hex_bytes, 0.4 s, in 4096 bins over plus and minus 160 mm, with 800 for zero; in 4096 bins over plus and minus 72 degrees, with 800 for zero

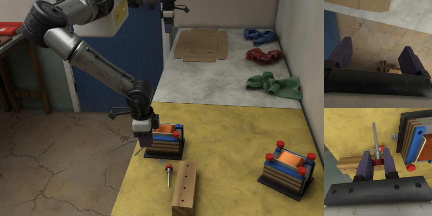R -79 652 831, 4 100 3, 8 -3 100, 23. L 16 614 1815, 0 100 0, -13 0 -99, 94. Base. Camera 793, -2 54 84, 100 4 0

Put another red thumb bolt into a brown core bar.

7DA8EF69677E6A64F8FF0800800800800800800000800800800
